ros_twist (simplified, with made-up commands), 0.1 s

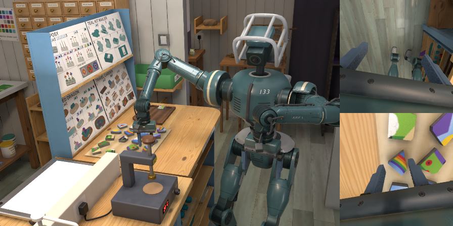R 356 -454 54, 0 0 -100, 51 -86 0, 47. L 537 215 211, 0 0 -100, 0 -100 0, 110. Base. Camera 1554 583 886, -74 -54 -39, -57 82 -5

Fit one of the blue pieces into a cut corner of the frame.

right_twist: {linear: {x: 0.007, y: 0.007, z: -0.066}, angular: {x: 0.00, y: 0.00, z: 0.00}}
right_gripper: {position: 0.047}
left_twist: {linear: {x: 0.000, y: 0.000, z: 0.000}, angular: {x: 0.00, y: 0.00, z: 0.00}}
left_gripper: {position: 0.110}
cmd_vel: {linear: {x: 0.000, y: 0.000}, angular: {z: 0.00}}
